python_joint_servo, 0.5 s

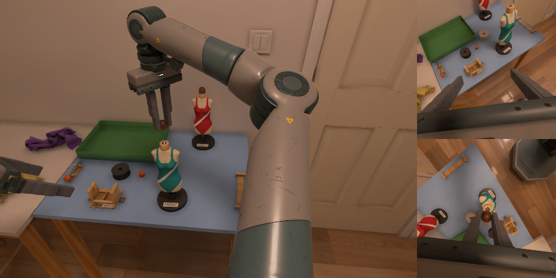R joints 109 26 -87 77 -77 105 -162, 677 -164 335, 1 0 -100, -56 83 -1, 26. L joints 89 47 -66 134 -102 81 48, 544 110 283, 47 -40 -79, -64 -77 0, 122. Torso joints 609. Base. Camera 81 -215 719, 79 -11 -60, -14 -99 -1
right.servo_j([1.894, 0.462, -1.514, 1.338, -1.340, 1.825, -2.819])
right.gripper.move(0.026)
left.servo_j([1.555, 0.815, -1.153, 2.346, -1.788, 1.420, 0.836])
left.gripper.move(0.122)
torso.move(0.609)
base.move(0.000, 0.000, 0.000)

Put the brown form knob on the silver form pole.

right.servo_j([1.883, 0.460, -1.513, 1.343, -1.338, 1.820, -2.834])
right.gripper.move(0.000)
